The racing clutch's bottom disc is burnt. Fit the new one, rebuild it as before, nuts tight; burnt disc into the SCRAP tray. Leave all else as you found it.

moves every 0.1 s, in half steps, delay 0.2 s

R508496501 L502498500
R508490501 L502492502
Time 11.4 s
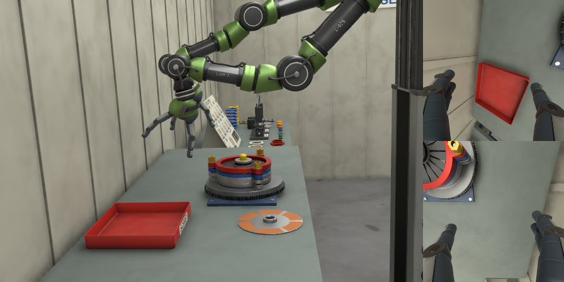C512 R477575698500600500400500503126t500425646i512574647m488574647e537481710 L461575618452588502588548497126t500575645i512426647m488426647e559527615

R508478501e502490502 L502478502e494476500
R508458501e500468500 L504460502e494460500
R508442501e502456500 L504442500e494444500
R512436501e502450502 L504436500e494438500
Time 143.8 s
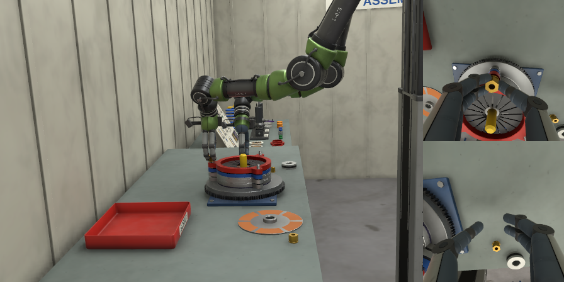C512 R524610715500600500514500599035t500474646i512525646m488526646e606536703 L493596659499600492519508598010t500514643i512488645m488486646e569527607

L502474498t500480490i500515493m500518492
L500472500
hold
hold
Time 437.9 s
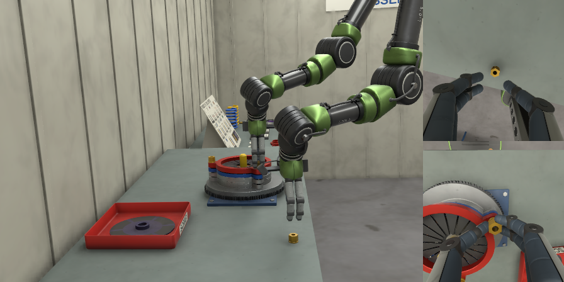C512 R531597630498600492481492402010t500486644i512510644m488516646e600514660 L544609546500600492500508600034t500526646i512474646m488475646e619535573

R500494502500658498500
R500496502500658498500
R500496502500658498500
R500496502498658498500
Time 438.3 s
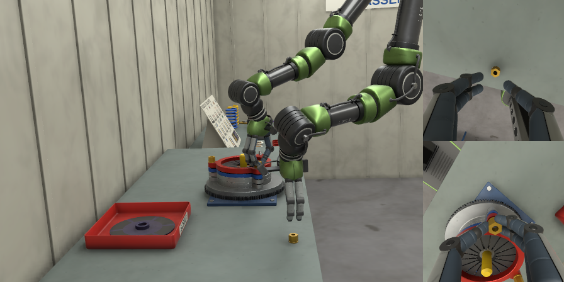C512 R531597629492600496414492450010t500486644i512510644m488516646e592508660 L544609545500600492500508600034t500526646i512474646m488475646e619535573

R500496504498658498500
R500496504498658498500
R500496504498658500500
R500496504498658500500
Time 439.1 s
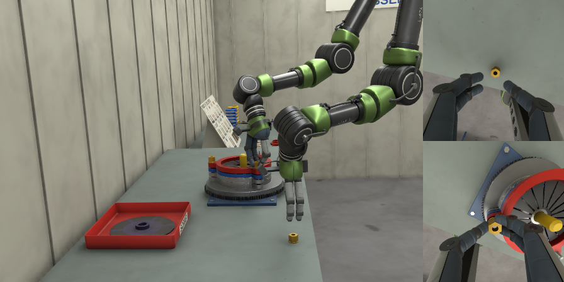C512 R530597629497600508463491592010t500486644i512510644m488516646e604522672 L543609545500600492500508600034t500526646i512474646m488475646e619535573

R504496504496614502500
R504496504496568502500
hold
hold
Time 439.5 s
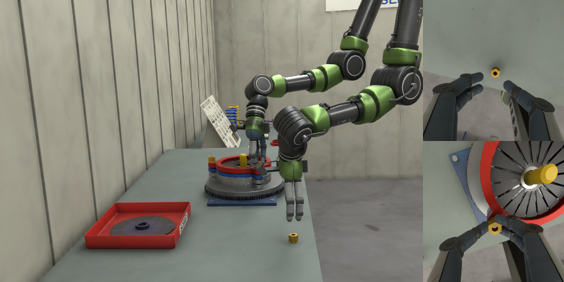C512 R530597629503600507541492591010t500486644i512510644m488516646e614528675 L543609545500600492500508600034t500526646i512474646m488475646e619535573

hold
Rt500531482i500480490
Rt500525486i500483492m500477489
Rt500510496i500493498m500491497
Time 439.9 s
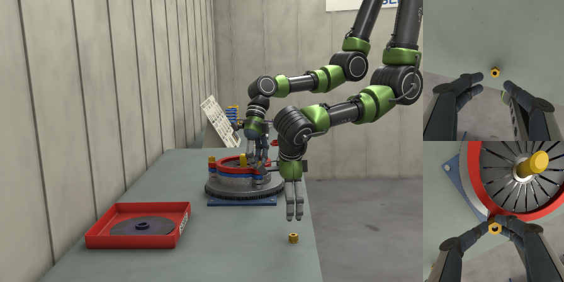C512 R530597629503600506553493584010t500486644i512510644m488516646e616529676 L543609546500600492500508600034t500526646i512474646m488475646e619535573

Rt500499500i500501500m500501500
Rt500498500i500502500m500502500
Rt500498500i500503500m500503500
Rt500498500i500504500m500504500
Rt500493500i500512501m500507500
Rt500491500i500514501
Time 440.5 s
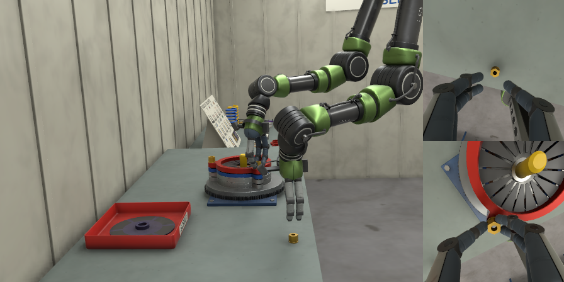C512 R530597629503600506553493584016t500482645i512512645m488518646e616529676 L544609546500600492500508600034t500526646i512474646m488475646e619535573

Rt500494501i500511501
Ri500504501
R502498502500494500500
R504496502500456500500
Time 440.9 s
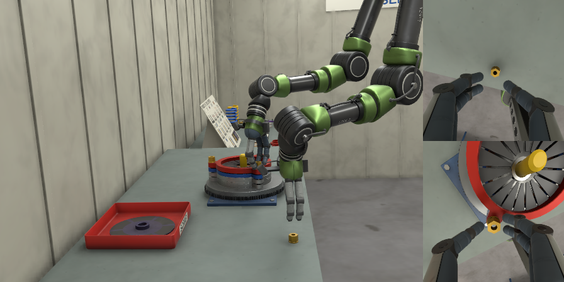C512 R530597629503600506553493584033t500474645i512525646m488524646e616529676 L544609545500600492500508600034t500526646i512474646m488475646e619535573

R504494502502410500500
R504494502500372500500
R504494502500352500500
R504494500498344498500
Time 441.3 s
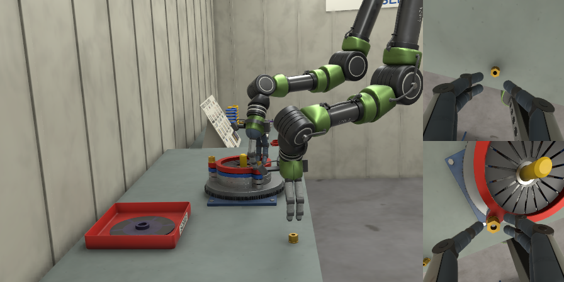C512 R530597629502600508536492593034t500474646i512525647m488525646e614528675 L544609545500600492500508600034t500526646i512474646m488475646e619535573

R504496500498342498500
R504496500498342498500
R506496502498342498500
R506496502500342496500
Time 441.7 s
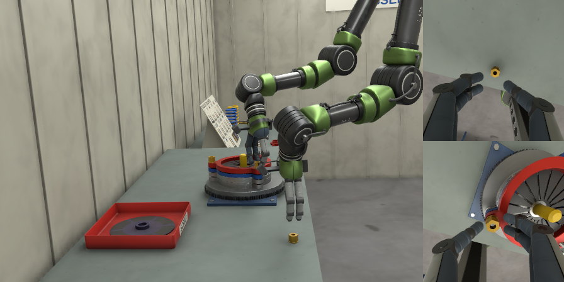C512 R530596630496600508456491589034t500474646i512525647m488525646e604522672 L543609545500600492500508600034t500526646i512474646m488475646e619535573

R506496502500342496500
R506496504500342496500
R506496504502342496500
R506496504502342498500
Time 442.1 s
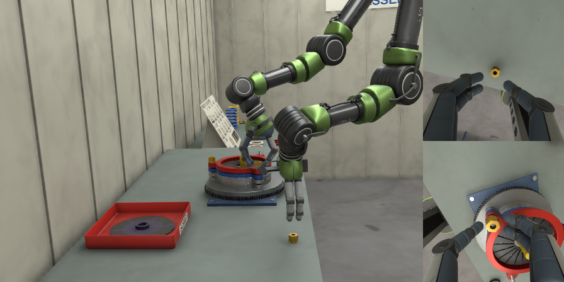C512 R530597630491600502403491524034t500474646i512525647m488525646e594512666 L544609545500600492500508600034t500526646i512474646m488475646e619535573

R504496504502342498500
R504496504502342498500
R502496504502342498500
R502496506504342500500
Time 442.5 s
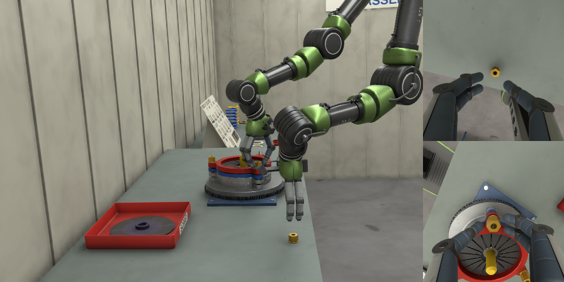C512 R530596630493600495420492441034t500474646i512525647m488525646e592508660 L543609545500600492500508600034t500526646i512474646m488475646e619535573

R502496506504342500500
R502496506504342502500
R502498504502342502500
R502498504502342502500
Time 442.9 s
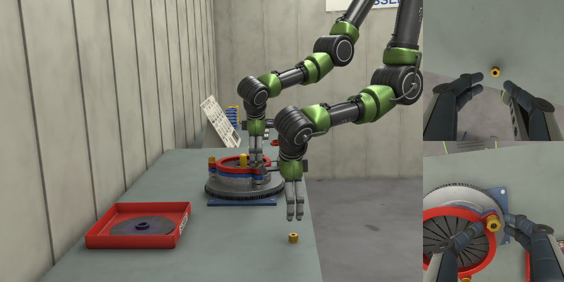C512 R530596630499600492493492401034t500474646i512525647m488525646e601515660 L544609545500600492500508600034t500526646i512474646m488475646e619535573

R502498502502342502500
R502500502502342502500
R500502502502346502500
R498502504500386504500
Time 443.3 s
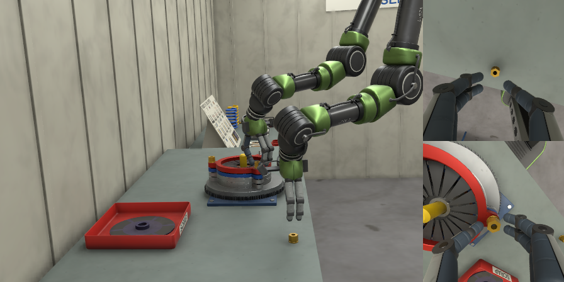C512 R530596630506600494572492431034t500474646i512525647m488525646e612524666 L544609545500600492500508600034t500526646i512474646m488475646e619535573

R498500504500432504500
hold
R500498502500490502500
hold
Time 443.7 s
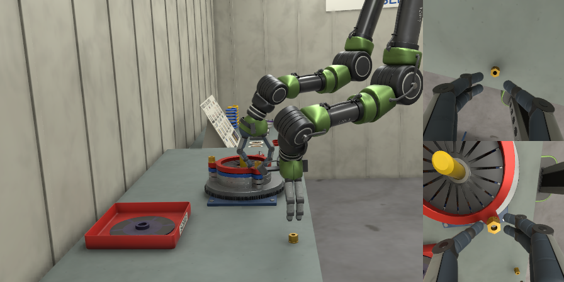C512 R530597630507600500599493492034t500474646i512525647m488525646e618528671 L544609546500600492500508600034t500526646i512474646m488475646e619535573

hold
Rt500504500i500496500m500497500
Rt500512500i500488500m500489500
Rt500512500i500488500m500489500
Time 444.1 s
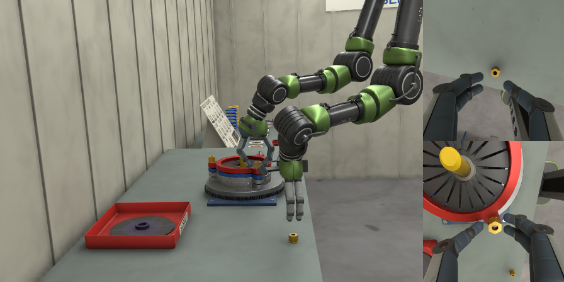C512 R530597630506600500600494497034t500474646i512525647m488525646e618529672 L543609545500600492500508600034t500526646i512474646m488475646e619535573

Rt500508500i500489500m500489500
Rt500506497i500495498m500495498
Rt500516491i500490494m500487494
R502500502500504500500t500521488i500487493m500483492
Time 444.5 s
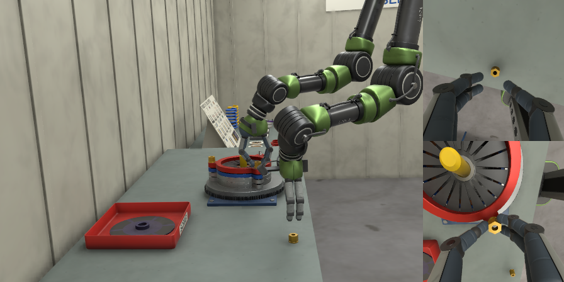C512 R530597630506600500600494496015t500484646i512514647m488517647e618529672 L544609545500600492500508600034t500526646i512474646m488475646e619535573

R502498502500524500500t500521489m500483492
R504496502500548500500i500488495m500482492
R504496502500568500500t500520490
R504496502500582502500t500522488i500486494m500480491
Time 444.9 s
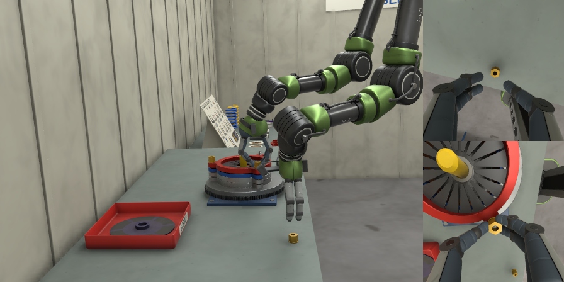C512 R530597630507600500599493490011t500486644i512512645m488516646e618529672 L543609545500600492500508600034t500526646i512474646m488475646e619535573

R504496502500602502500t500525486i500484493m500478490
R504496502500622502500t500528484i500482491m500475488
R504496502500638502500t500529482i500481490m500474487
R504496502500646502500
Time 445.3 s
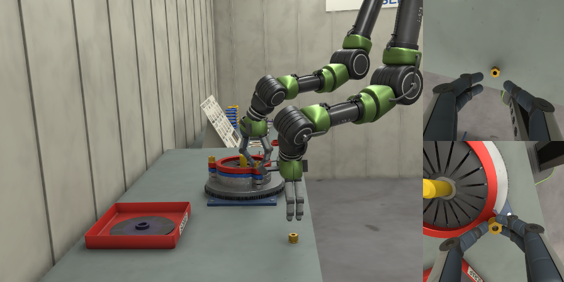C512 R530597630506600496584493446011t500486644i512511645m488516646e615526668 L543609546500600492500508600034t500526646i512474646m488475646e619535573

R504494502502650500500i500481491
R504494500502650500500
R504494500502650500500
R504494500502650500500
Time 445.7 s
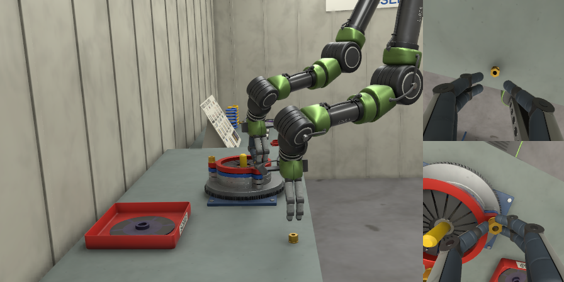C512 R530597630501600492521492402010t500487643i512511644m488516646e606520662 L544609546500600492500508600034t500526646i512474646m488475646e619535573

R502494500500652500500
R502494500500652500500
R502494500500652498500
R500494500500652498500
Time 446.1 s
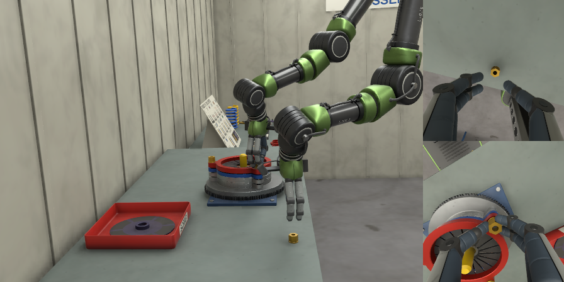C512 R531597630495600494442492419010t500486643i512511644m488516646e595511659 L544609545500600492500508600034t500526646i512474646m488475646e619535573

R500494500498652498500
R500494500498650498500
R500494502498650500500
R500494502498652500500
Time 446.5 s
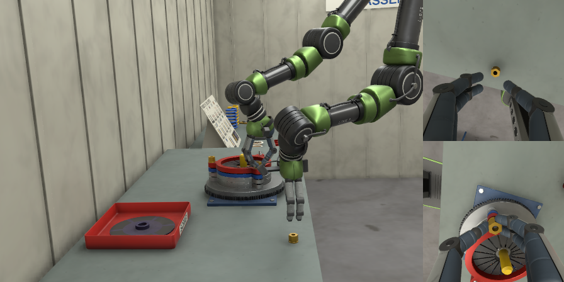C512 R531597629492600500401492487010t500486643i512511644m488516646e591508661 L544609545500600492500508600034t500526646i512474646m488475646e619535573

R498494502498652500500
R500494502496648500500
R500494504496610498500
R502494504496566500500
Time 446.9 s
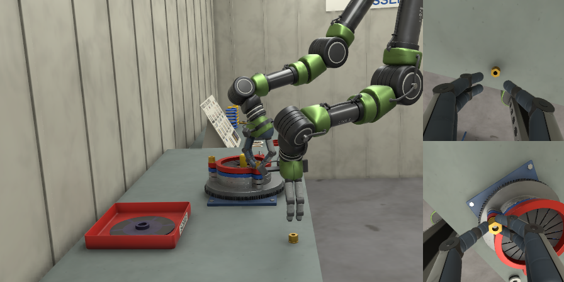C512 R530597629494600506423491564010t500486643i512511644m488516646e597516668 L544609545500600492500508600034t500526646i512474646m488475646e619535573

hold
hold
hold
hold
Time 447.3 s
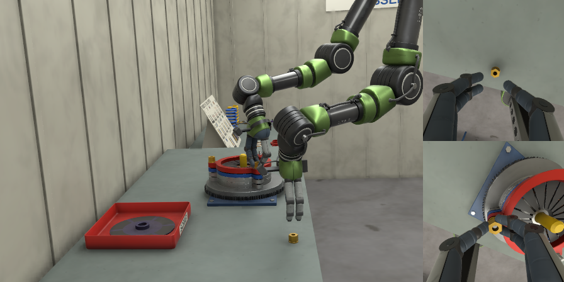C512 R530597629496600507452492588010t500486643i512511645m488516646e603521672 L543609545500600492500508600034t500526646i512474646m488475646e619535573

Rt500523488i500485494m500478490
Rt500509496i500494498m500491497
Rt500499500i500501500m500501500
Rt500498500i500502500m500502500
Rt500498500i500503500m500503500
